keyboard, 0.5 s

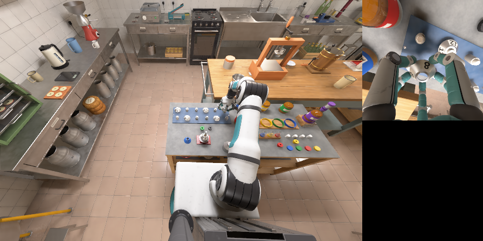R 387 839 685, 0 100 0, -83 0 55, 56, tips 0 -36 146, 34 -11 146, 21 29 146, -22 29 146, -34 -11 146. Base. Camera 929, 0 83 55, 100 0 0

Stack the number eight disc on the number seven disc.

> a67 r31 s86 x15
